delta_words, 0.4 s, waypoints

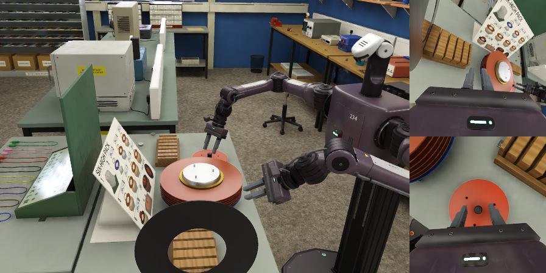R 39 792 1492, -30 91 -29, -69 0 72, 50. L 140 586 835, -71 62 34, -10 -57 82, 16. Base. Camera 1680, 1 44 90, 100 -2 0

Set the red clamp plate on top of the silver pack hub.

R right 0 L left 25 up 76 near 95 tipnear 25 cw 1 tipright 3 B500500500
